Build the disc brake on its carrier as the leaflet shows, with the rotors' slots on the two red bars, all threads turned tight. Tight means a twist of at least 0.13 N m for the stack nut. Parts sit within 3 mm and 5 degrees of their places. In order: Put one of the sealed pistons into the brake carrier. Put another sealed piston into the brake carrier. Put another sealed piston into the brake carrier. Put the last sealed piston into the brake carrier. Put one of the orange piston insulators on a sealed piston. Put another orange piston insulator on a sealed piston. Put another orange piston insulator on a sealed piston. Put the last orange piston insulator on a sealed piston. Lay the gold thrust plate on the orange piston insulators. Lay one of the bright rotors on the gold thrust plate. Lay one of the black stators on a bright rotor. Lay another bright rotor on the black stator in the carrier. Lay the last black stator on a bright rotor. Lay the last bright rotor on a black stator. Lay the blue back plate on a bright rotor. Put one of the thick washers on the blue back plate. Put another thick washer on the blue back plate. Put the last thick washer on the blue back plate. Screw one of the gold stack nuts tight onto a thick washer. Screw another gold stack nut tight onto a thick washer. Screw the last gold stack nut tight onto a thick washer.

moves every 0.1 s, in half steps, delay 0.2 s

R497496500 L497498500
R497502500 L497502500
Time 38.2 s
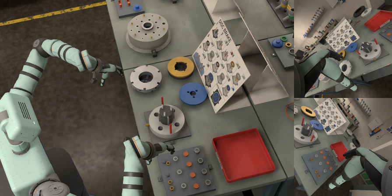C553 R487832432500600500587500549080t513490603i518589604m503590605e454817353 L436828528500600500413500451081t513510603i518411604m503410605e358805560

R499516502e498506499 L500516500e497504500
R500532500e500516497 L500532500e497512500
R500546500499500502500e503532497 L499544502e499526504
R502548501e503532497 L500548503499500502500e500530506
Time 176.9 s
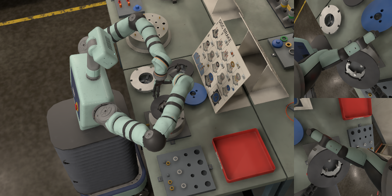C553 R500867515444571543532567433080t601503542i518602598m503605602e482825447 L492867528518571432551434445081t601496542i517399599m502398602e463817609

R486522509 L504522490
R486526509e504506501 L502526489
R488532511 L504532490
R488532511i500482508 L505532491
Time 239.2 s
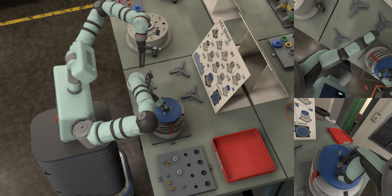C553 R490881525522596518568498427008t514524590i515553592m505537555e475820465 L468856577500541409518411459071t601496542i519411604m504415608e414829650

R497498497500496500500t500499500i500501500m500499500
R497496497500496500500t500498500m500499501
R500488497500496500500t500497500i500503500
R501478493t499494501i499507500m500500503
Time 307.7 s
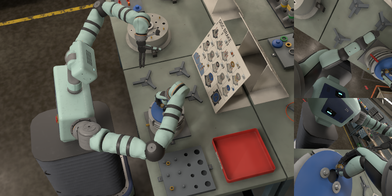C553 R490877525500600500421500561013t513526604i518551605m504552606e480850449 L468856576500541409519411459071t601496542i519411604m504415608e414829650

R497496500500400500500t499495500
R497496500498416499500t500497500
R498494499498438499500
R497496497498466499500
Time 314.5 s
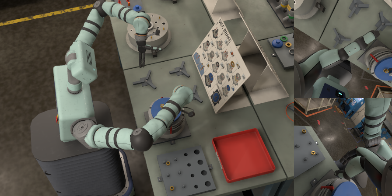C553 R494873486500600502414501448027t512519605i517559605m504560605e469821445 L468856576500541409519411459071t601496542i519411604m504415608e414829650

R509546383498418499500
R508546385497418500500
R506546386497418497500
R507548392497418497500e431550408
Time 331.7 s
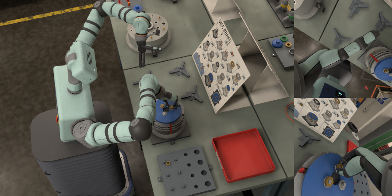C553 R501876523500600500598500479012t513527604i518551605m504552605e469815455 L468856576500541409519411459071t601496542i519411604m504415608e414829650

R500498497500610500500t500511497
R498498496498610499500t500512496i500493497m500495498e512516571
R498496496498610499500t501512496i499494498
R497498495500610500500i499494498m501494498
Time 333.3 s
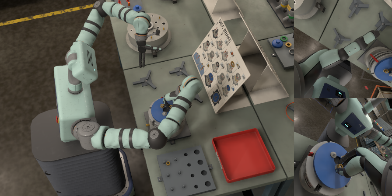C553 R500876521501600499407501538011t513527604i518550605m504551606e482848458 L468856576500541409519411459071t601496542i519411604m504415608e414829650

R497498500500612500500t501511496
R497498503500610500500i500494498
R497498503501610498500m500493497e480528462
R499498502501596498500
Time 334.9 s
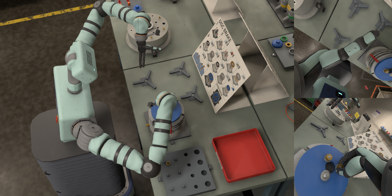C553 R500876522500600500525500597013t514526604i518552605m503553606e475865437 L468856576500541409519411459071t601496542i519411604m504415608e414829650

R498496499500392500500i500505500
R498496499500392500500i499505500
R498496499500392500500i499502500
R498496499500392500500t500499500
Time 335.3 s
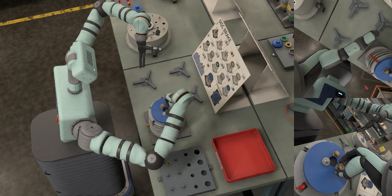C553 R500876521500600500449500586023t513522604i518557605m503558606e478861444 L468856576500542409519411459071t601496542i519411604m504415608e414829650

R500496500500392497500m501500499
R500496500500392497500
R497496500498392499500
R497498500497392497500e475396592 Le503502500
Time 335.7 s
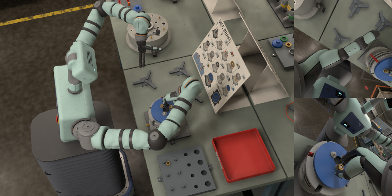C553 R501876521500600501402499520024t513521604i517559605m503558605e482847460 L468856576500542409519411459071t601496542i519411604m504415608e414829650

R500498500498392496500e462398589
R500494497498392496500
R498496496498390496500
R500498497498390499500
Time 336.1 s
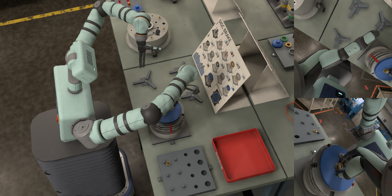C553 R501876522499600501418500442025t513521604i517558605m504558605e478826478 L468856577500541409519411459071t601496542i519411604m504415608e414829650

R500498497498390499500
R498498499500390497500
R498498499500392497500
R497496497498394499500
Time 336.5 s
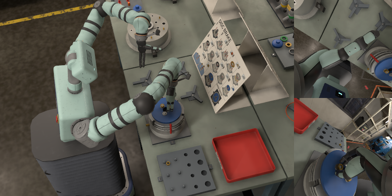C553 R501876522499600501488500401025t513521604i517558605m504558605e471815483 L468856577500541409519411459071t601496542i519411604m504415608e414829650

R496496499500394500500
R497498500500392500500
R497498500501392498500e498508416
R497496497503394500500
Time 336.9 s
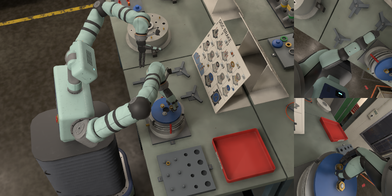C553 R501876522500600500565500424025t513521604i517558605m504558605e468809474 L468856577500541409519411459071t601496542i519411604m504415608e414829650

R495496496502398501500
R497498497500416500500
R498498496502436501500
R498496499502466501500
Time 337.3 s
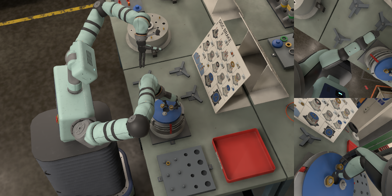C553 R500876523500600499600500494025t513521604i517558605m504558605e466811455 L468856576500541409519411459071t601496542i519411604m504415608e414829650

R498496499503490500500
R498498499
hold
hold
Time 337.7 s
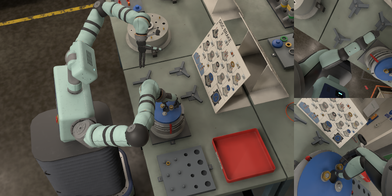C553 R500876522501600500599499516025t513521604i517558605m504558605e465815446 L468856576500541409519411459071t601496542i519411604m504415608e414829650

hold
Re510516501
Re515526498
R498498499500502500500t500503500i500497500m500497500e514524499
R498498499500508500500t500504500i500495500m500496500e510512506
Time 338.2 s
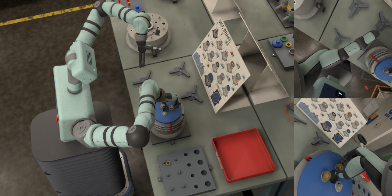C553 R500876522500600500599500516025t513521604i517558605m504558605e466816446 L468856576500541409518411459071t601496542i519411604m504415608e414829650

R498498499500512500500
R498498499500510500500t500503500i500495500m500496500
R498498499500506500500t500503500i500496500m500496500
R498498499500506500500t500503500
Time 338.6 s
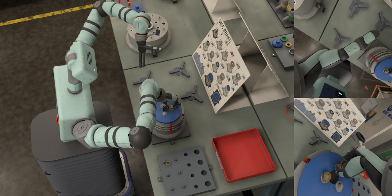C553 R501876522500600500600500510017t513524604i517554605m504554605e468818446 L468856576500541409519411459071t601496542i519411604m504415608e414829650

R498498499500512500500t500499500i500499500m500501500
R498498499500530500500t500504499i500497499m500500499
R498498499500554500500t501509497i500494498m500498499
R500498500500584500500t501508498
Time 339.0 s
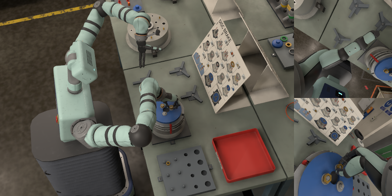C553 R501876522500600500600500501014t513525604i517552606m504552605e468818448 L468856576500541409519411459071t601496542i519411604m504415608e414829650

R498498499500606500500t501505499i500497499m500499500
R498496499498612499500t501506499i500497499
R500496497498612499500t501507498i500495498m500498499
R498498496500614500500t501508497
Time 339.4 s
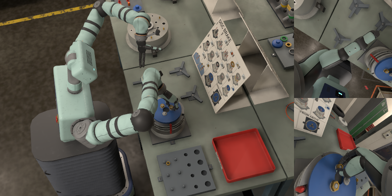C553 R501877522500600501579501438012t513526604i518551605m504552605e470814463 L468856577500541409519411459071t601496542i519411604m504415608e414829650

R498498496500614500500t502510497i499494498m500497499
R498498496500614500500t502511497i499494498m500496499
R497498495500612500500
R497498495500610500500i499492498
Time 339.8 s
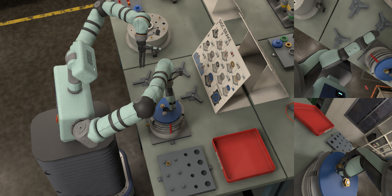C553 R501877522500600500502500400011t513527604i518550605m504552605e472815479 L468856577500541409519411459071t601496542i519411604m504415608e414829650

R495498496500612500500t501511497m500495499
R495498496500612500500m500495498
R495498496500610500500e535576448 Le503502500
R495498496500612500500
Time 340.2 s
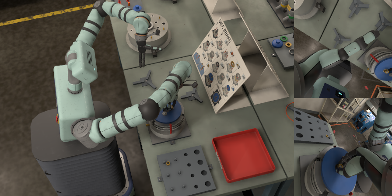C553 R501876522500600500425500434010t514528604i518551605m503551605e476822481 L468856577500541409519411459071t601496542i519411604m504415608e414829650

R495500496500614500500t499512496
R496500499500614500500
R496498499503614500500
R496498499503614500500
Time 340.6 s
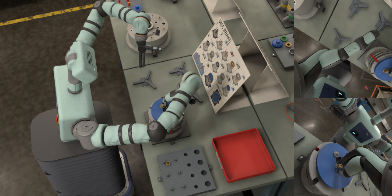C553 R501877521501600499401501513010t513528604i517550605m503551605e482841466 L468856576500541409519411459071t601496542i519411604m504415608e414829650

R497498500502614501500
R497498500500614500500
R497498500501614498500
R499498502501614498500
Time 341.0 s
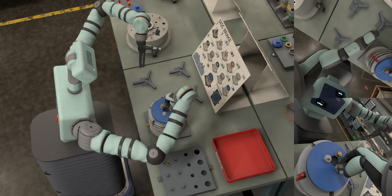C553 R500877521500600499446501584010t512528604i517550605m503552605e480859449 L468856576500541409519411459071t601496542i519411604m504415608e414829650

R499498502501606498500
R499498502501588498500
R499498502503562497500
R498498499501530498500
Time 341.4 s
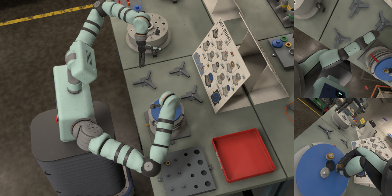C553 R500877522499600499526501597010t512528604i518550605m503552605e475865438 L468856577500541409518411459071t601496542i519411604m504415608e414829650

hold
hold
R498498499500500497500
hold
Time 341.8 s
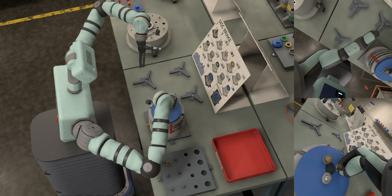C553 R500877522499600500545500589010t513528604i517550605m503552605e474865437 L468856577500541409519411459071t601496542i519411604m504415608e414829650

hold
R498498499498496499500t500507498i500495498m501496498
R498498499498492499500t500502500i500499500m500499500
R498498499500480500500t500499500i500501500m500501500
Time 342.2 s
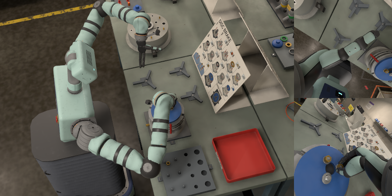C553 R500877522500600501546500589010t513528604i518550605m503552605e474865437 L468856577500541409518411459071t601496542i519411604m504415608e414829650

R497498497500464500500t500499500i500501500m500502500
R497498497498436499500t500498500i500502500m500502500
R498498499498408499500t500497500i500502500m500503500
R498498499500394500500t500495500i500506500m500505500
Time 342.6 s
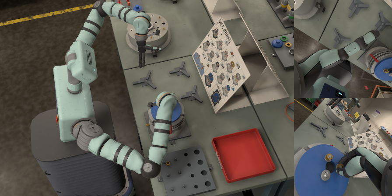C553 R500877522500600500526500597014t513526604i518552606m503553605e475865437 L468856576500541409519411459071t601496542i519411604m504415608e414829650

R500496497500390500500t500495500m500503500
R498496499500392500500t500497500i500503500m500502500
R498496499500392500500
R498496499500392497500
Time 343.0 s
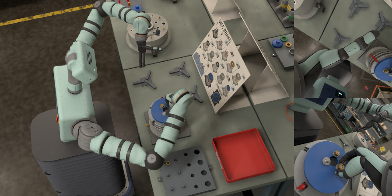C553 R500877521500600500448500586023t513521604i518558606m503558605e478861444 L468856576500542409519411459071t601496542i519411604m504415608e414829650

R500496500500392497500
R500496500498392499500
R499496502498392499500
R497498500498392496500e477398591 Le503502500
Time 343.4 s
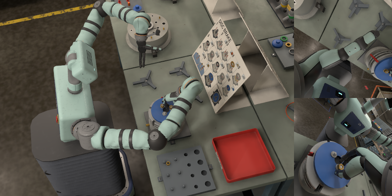C553 R501877521500600501402499520024t513521604i518558606m503558605e482847460 L468856576500542409519411459071t601496542i519411604m504415608e414829650

R498498499498392496500
R500494497498392496500e460416576
R500496497497392497500
R498496496497390497500
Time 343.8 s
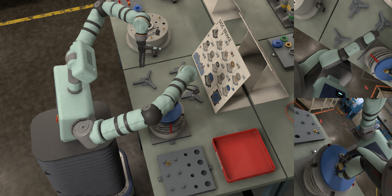C553 R501877522499600501418500442024t513521604i518558606m503558605e478827477 L468856577500541409519411459071t601496542i519411604m504415608e414829650

R498498496498390499500
R500498497498392499500
R498498499500392497500
R497498500501392498500
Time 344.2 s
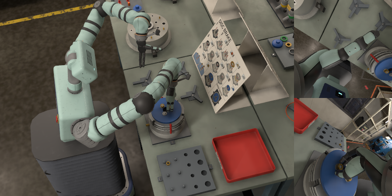C553 R501877522499600500488500401024t513521604i518558606m503558605e471814484 L468856577500541409519411459071t601496542i519411604m504415608e414829650

R496496499500394500500
R497496497500394500500e496498428
R498496499501394498500
R497498497503394500500e500522405
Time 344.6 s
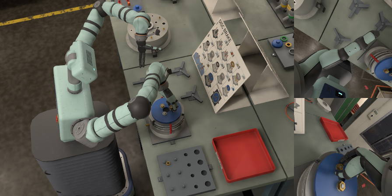C553 R501877522500600499565500424024t513521604i518558606m503558605e468808474 L468856577500541409518411459071t601496542i519411604m504415608e414829650

R496498499502396501500
R497498497500414500500
R498498496500438500500
R498496499502466501500
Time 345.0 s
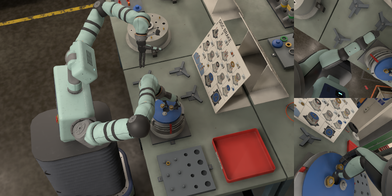C553 R501877523500600499600500494024t513521604i518558606m503558605e467812455 L468856576500541409519411459071t601496542i519411604m504415608e414829650

R498498499
hold
hold
hold
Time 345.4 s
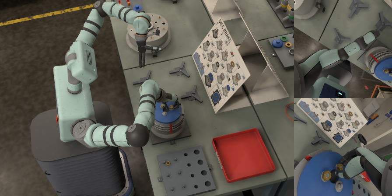C553 R501877522500600500599500516024t513521604i518558606m503558605e466815446 L468856576500541409519411459071t601496542i519411604m504415608e414829650

hold
Re508514497
Re514526493
Rt500504500i500495500m500496500e514524496
R498498499500506500500t500505500i500494500m500495500
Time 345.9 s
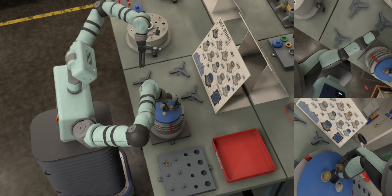C553 R500877522500600500599500516024t513521604i518558606m503558605e466816446 L468856576500541409518411459071t601496542i519411604m504415608e414829650

R497496500500510500500t500505500i500493499m500495500
R497496500500508500500t500504500m500495500
Rt499500500i500498500m501500500
R497498497500502500500t500503499i500496499m500500499
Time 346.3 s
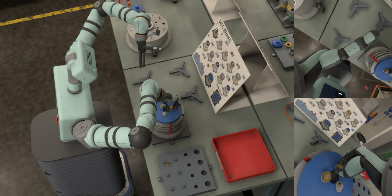C553 R501877522500600500599500512015t513525604i518553606m503554605e468818446 L468856576500541409519411459071t601496542i519411604m504415608e414829650

R497498497500510500500t501508497i499494498m500499499
R498498499501530498500t501505498i499496498
R498498499501554498500m500499500
R500498497500584500500t500505499i500496499
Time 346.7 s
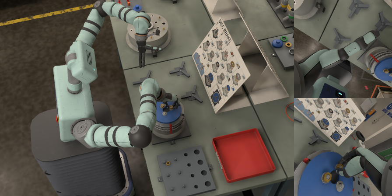C553 R501877522500600500600500507012t513527604i518551605m503553605e468818447 L468856576500541409519411459071t601496542i519411604m504415608e414829650

R500498497499604502500t500506499i500495499m500499500
R500496497500612500500t500508498i500494498m500498499
R500498497498614499500t501510497i499494498
R498498496498614499500t502511497i499493498m500497499
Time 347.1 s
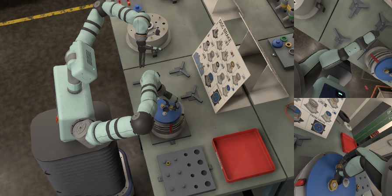C553 R501877522499600501586501450012t513527604i518550605m503552605e470814462 L468856577500541409519411459071t601496542i519411604m504415608e414829650

R498498496500614500500
R497498495500612500500t502511497i500492498m501496499e514530544
R497498495500612500500i500491497
R497498495500612500500t501511497
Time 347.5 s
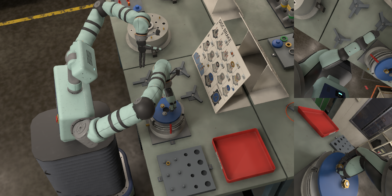C553 R501877522500600501516501401010t513528604i518550605m503552605e472815478 L468856577500541409519411459071t601496542i519411604m504415608e414829650

R495498496500612500500
R495498496500612500500
R495498496500612500500
R494500498502614501500
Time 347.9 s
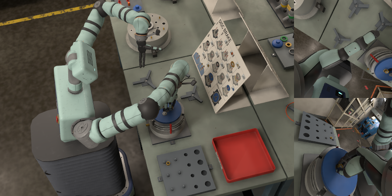C553 R501877522501600500434501425010t513528604i519549605m504552605e476823481 L468856577500541409518411459071t601496542i519411604m504415608e414829650

R494500498502614501500i499492497m500496498
R494500498500614500500
R496498499500614500500
R496498499500614500500t501512496e491588426
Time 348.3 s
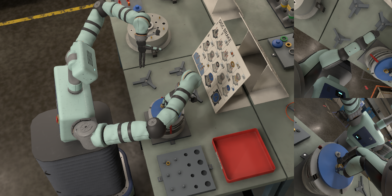C553 R501877521500600500400500501010t513527604i519549605m504551605e482840466 L468856576500541409519411459071t601496542i519411604m504415608e414829650

R496500499501614498500t502512496
R497498500503616500500
R496498502503616500500
R496500502501614498500
